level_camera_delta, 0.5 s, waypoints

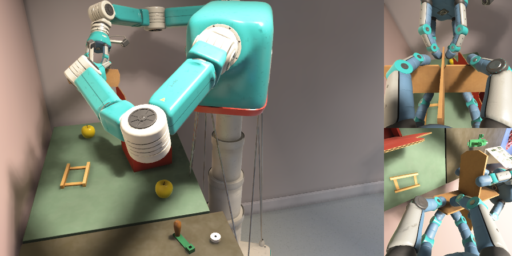R -317 340 1083, -1 74 -67, -58 -56 -60, 13, tips 0 -13 122, 13 0 122, 0 13 123, -13 0 123. L -304 348 1027, -12 36 92, 74 -58 33, 78, tips 0 46 123, 44 0 123, 0 -45 123, -45 0 123. Base. Camera 733, 0 46 89, 100 0 0

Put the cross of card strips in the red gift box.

R502495490520503502502t500499501i501500501m500501501r500500500 L501496499491499498485t500497500i498504500m498504500r506504499 B500500500
